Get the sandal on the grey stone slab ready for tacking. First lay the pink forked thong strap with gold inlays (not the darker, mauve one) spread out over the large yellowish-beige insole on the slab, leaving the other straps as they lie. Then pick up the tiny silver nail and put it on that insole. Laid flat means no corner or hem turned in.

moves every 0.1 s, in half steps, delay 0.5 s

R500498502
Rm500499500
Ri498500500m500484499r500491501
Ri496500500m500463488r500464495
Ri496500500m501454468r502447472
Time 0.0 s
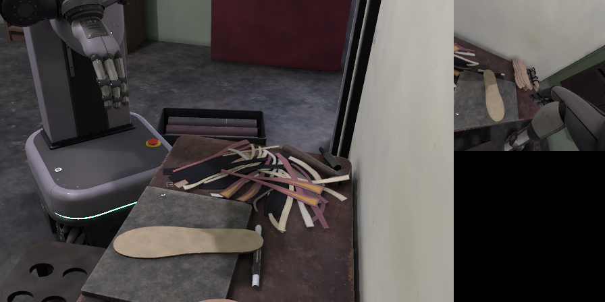C533 R451578420500600500553500415081t513490603i518589604m503589605r489590602e407503499

Ri497500500m502466463r502458456
Rr502482465
Rr501497483
Rm500499495r500499494
Rt500501500m500500496r500500495
R508506505500504500500t500504501i500497501
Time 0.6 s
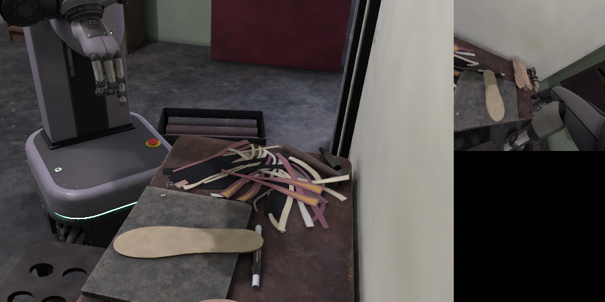C533 R451578420500600500553500415062t513490603i514589604m504540576r491536576e407503499

R517514512500508498500t500511503i500489503m500500497r500500497
R521518514500510498500t500500501i500499500m500500499r500500499e514504505
R517512514t500497499i500503499e493498493
Rm500500501e470492479
Rr500500501e459490472
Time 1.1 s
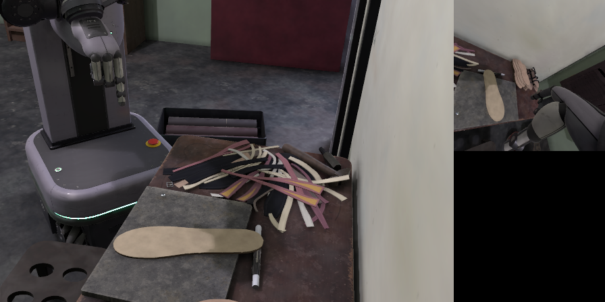C533 R451578420500600500553500415059t513491604i513588604m505537563r491534556e407503499

Re455492467
Re455494465
Re455496465
Re455500463
Re454502461
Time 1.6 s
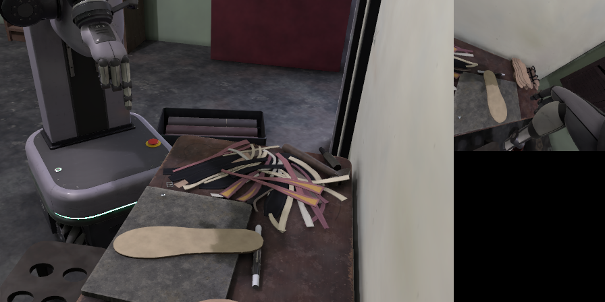C533 R454581422501600500549500413058t513492604i513587604m505536562r492533555e407504499

Re450504459
Re448508455
Re445512448
Re441518444
Re436526437
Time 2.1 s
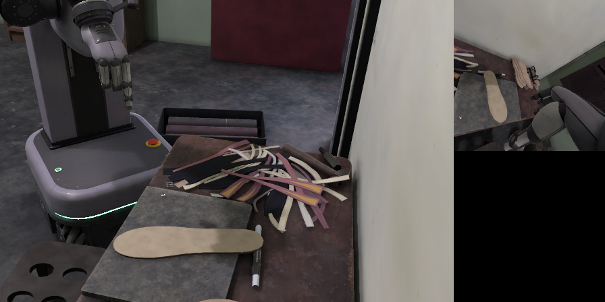C533 R454581422501600500549500413059t513491603i513588604m505537562r492533556e396502491

Re432536431
Re431548423
Re432560419
R515510508498506496500t500504501i500496501e462552436
R540532526499518492500e517526466
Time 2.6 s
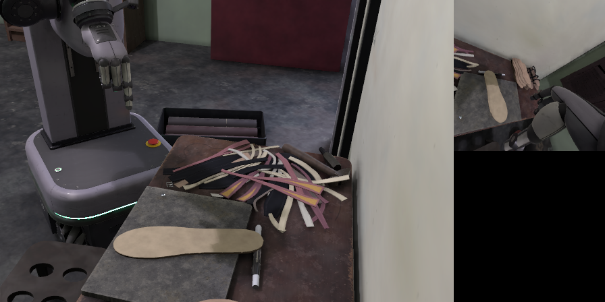C533 R454581422501600501549500413059t513491603i513588604m505537562r492533556e385505481

R566556545499532488500t500507499i500493498e575502497
R586572561501540486500t500506497i500494497e617490517
R594580565502544484500t500506495i500494494e636496527
R598582570502546484500t500505494i500496494e644508530
R598584570502548482500t500508491i500493491e644524532
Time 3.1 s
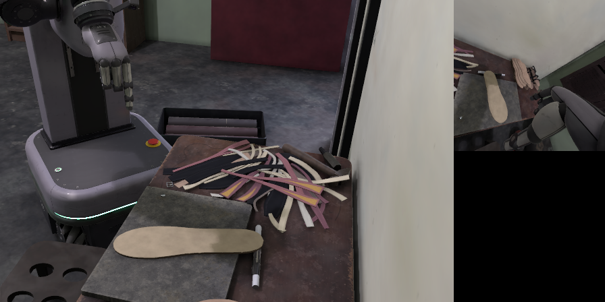C533 R455582423503600500547499412055t513493604i513585605m505537562r492533556e376514468

R600584570502548482500t500505493i500496494e641538536
R598586570502548482500t500511494i500490495e637552538
R597584572500546482500t500506499i500495499m500500499r500500499e631564539
R597584572500546484500t500500499i500499498m501500500e620580530
R599584572500546484500t501505498i501494499m501500500e607602515
